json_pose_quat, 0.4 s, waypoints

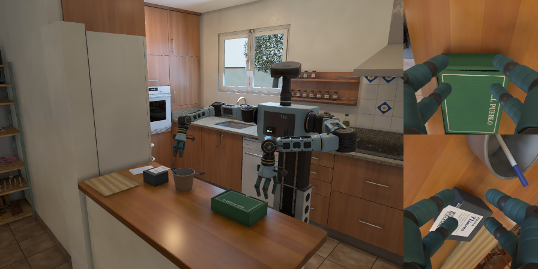R 449 -495 1114, 40 16 -90, 69 60 41, 31, tips 18 -24 131, 19 23 131, -19 24 131, -19 -23 131. L 481 169 1091, 0 0 -100, 100 5 0, 45, tips 19 31 131, 19 -31 131, -19 -31 131, -19 31 131. Base. Camera 1469 779 1627, -68 -70 -23, -72 69 -1
{"right": {"position": [0.449, -0.495, 1.114], "rotation": [0.151, 0.420, 0.881, 0.160], "gripper": 0.031, "thumb": [0.018, -0.024, 0.131], "index": [0.019, 0.023, 0.131], "middle": [-0.019, 0.024, 0.131], "ring": [-0.019, -0.023, 0.131]}, "left": {"position": [0.481, 0.169, 1.091], "rotation": [0.001, 0.688, 0.725, 0.002], "gripper": 0.045, "thumb": [0.019, 0.031, 0.131], "index": [0.019, -0.031, 0.131], "middle": [-0.019, -0.031, 0.131], "ring": [-0.019, 0.031, 0.131]}, "base": [0.000, 0.000, 0.000]}

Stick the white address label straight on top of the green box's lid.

{"right": {"position": [0.463, -0.562, 1.096], "rotation": [0.220, 0.600, 0.736, 0.225], "gripper": 0.032, "thumb": [0.018, -0.024, 0.132], "index": [0.019, 0.024, 0.131], "middle": [-0.019, 0.024, 0.132], "ring": [-0.019, -0.024, 0.131]}, "left": {"gripper": 0.046, "middle": [-0.019, -0.032, 0.131], "ring": [-0.019, 0.032, 0.131]}}
